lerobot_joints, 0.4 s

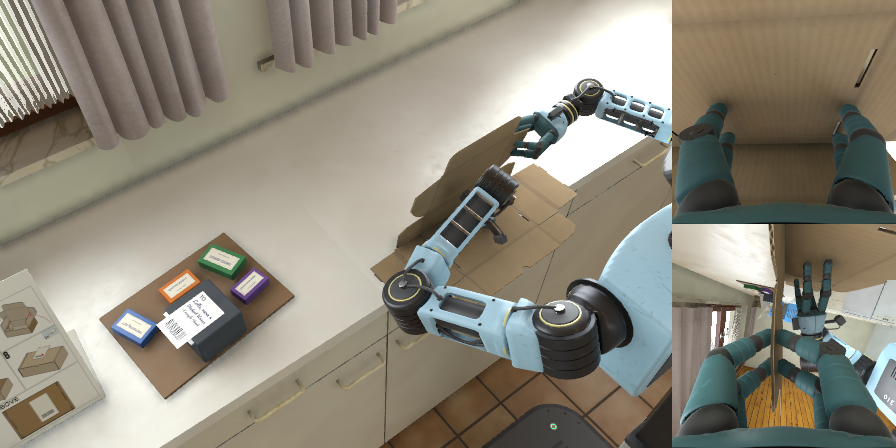R joints 50 55 -51 86 -36 68 -5, 509 -142 147, 2 98 -21, -97 -3 -22, 0, tips 18 -15 128, 19 -2 126, -19 -2 125, -19 -15 128. L joints 65 26 -75 108 -129 95 164, 472 40 20, 32 -1 -95, 2 100 0, 112, tips 18 66 131, 19 -67 131, -19 -66 131, -19 66 131. Torso joints 735. Base. Camera -143 752 1119, 56 -34 -76, -57 -82 -5
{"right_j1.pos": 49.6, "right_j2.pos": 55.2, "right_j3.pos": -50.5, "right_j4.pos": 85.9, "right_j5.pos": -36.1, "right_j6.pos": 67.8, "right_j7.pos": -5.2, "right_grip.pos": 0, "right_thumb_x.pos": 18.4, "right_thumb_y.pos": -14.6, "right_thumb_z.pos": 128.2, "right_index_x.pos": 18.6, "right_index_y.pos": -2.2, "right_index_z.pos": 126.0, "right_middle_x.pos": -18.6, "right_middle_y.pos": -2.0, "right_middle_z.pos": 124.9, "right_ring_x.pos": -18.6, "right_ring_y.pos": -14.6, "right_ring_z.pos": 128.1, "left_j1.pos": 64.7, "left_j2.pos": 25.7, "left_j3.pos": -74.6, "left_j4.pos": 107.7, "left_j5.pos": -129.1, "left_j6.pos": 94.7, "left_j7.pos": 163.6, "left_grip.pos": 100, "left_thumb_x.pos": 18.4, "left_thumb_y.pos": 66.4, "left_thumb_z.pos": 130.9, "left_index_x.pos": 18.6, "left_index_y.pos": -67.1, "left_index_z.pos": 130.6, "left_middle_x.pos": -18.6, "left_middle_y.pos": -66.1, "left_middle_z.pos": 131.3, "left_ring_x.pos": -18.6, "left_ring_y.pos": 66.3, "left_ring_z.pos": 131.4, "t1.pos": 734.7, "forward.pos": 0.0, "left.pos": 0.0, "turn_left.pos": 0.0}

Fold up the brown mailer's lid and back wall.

{"right_j1.pos": 49.0, "right_j2.pos": 55.3, "right_j3.pos": -50.5, "right_j4.pos": 85.7, "right_j5.pos": -35.8, "right_j6.pos": 68.1, "right_j7.pos": -6.8, "right_grip.pos": 0, "right_thumb_x.pos": 18.5, "right_thumb_y.pos": 8.5, "right_thumb_z.pos": 116.2, "right_index_x.pos": 18.6, "right_index_y.pos": -29.6, "right_index_z.pos": 101.4, "right_middle_x.pos": -18.6, "right_middle_y.pos": -26.0, "right_middle_z.pos": 103.9, "right_ring_x.pos": -18.6, "right_ring_y.pos": 15.8, "right_ring_z.pos": 110.1, "left_j1.pos": 64.3, "left_j2.pos": 25.5, "left_j3.pos": -75.6, "left_j4.pos": 107.2, "left_j5.pos": -130.3, "left_j6.pos": 94.1, "left_j7.pos": 163.8, "left_grip.pos": 92, "left_thumb_x.pos": 19.3, "left_thumb_y.pos": 62.6, "left_thumb_z.pos": 132.3, "left_index_x.pos": 18.6, "left_index_y.pos": -60.6, "left_index_z.pos": 133.8, "left_middle_x.pos": -18.6, "left_middle_y.pos": -65.9, "left_middle_z.pos": 131.5, "left_ring_x.pos": -18.6, "left_ring_y.pos": 66.2, "left_ring_z.pos": 131.6, "t1.pos": 734.1, "forward.pos": 0.1, "left.pos": -0.1, "turn_left.pos": 0.0}
